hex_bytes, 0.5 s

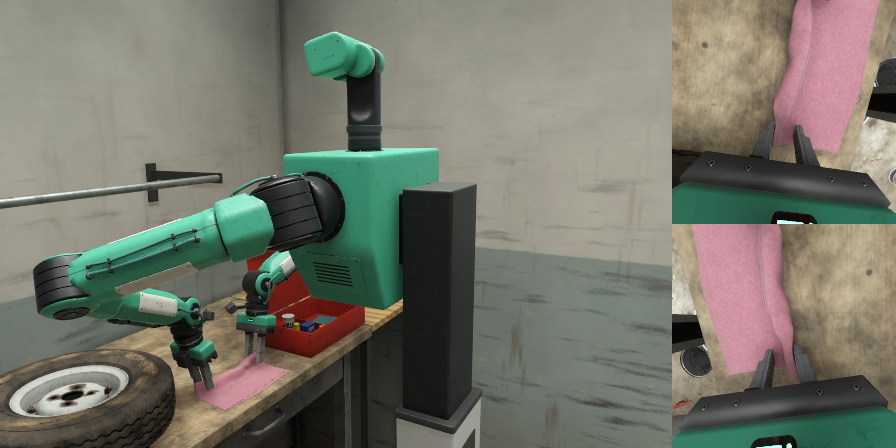R -242 627 1398, -7 97 -22, -84 6 54, 29. L -347 624 1241, 16 97 17, 85 -5 -53, 29. Base. Camera 656, 0 17 98, 100 2 0

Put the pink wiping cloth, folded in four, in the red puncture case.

8198BF798800800800A8681973979A800800800A88800800800
